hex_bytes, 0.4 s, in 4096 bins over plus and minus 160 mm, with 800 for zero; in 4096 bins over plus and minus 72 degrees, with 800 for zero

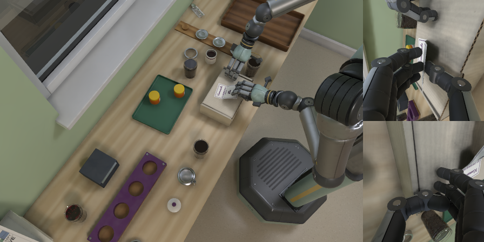R 241 1202 799, -30 86 -41, -40 -51 -76, 0, tips 0 22 108, 23 29 146, 0 24 147, -23 24 147. L 247 1166 678, -75 48 45, 45 87 -18, 0, tips 0 8 144, 23 -11 146, 0 -5 144, -23 -11 147. Base. Camera 1288, 0 91 42, 100 0 0

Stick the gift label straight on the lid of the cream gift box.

800800800800800800FFE80080380F8008008008008127FF8008008007F168C83A7768087DFFFF80087C82E8008008008007F2809800800800800800800
